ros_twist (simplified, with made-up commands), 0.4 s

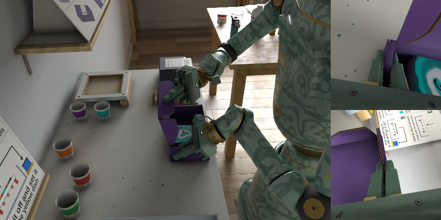R 523 74 970, 69 71 -10, 16 -1 99, 3. L 500 160 832, 81 1 -59, 1 -100 1, 9. Base. Camera 509 770 1456, 3 -80 -60, -100 0 -4

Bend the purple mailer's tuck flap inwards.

right_twist: {linear: {x: -0.117, y: -0.002, z: 0.012}, angular: {x: 0.01, y: 0.10, z: 0.01}}
right_gripper: {position: 0.004}
left_twist: {linear: {x: 0.000, y: 0.000, z: 0.000}, angular: {x: 0.00, y: 0.00, z: 0.00}}
left_gripper: {position: 0.007}
cmd_vel: {linear: {x: 0.000, y: 0.000}, angular: {z: 0.000}}
